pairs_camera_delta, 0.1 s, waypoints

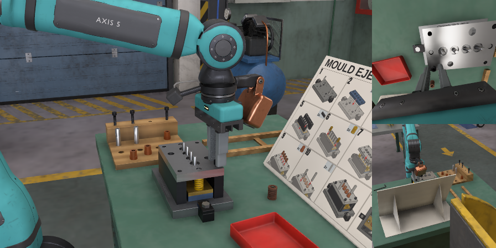R 62 66 791, 2 94 34, -41 -30 86, 21. Camera 431, -1 -94 -34

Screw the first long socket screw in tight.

position x=+0 y=-1 z=-1 rotation rx=-0.5 ry=-32.0 rz=-11.5
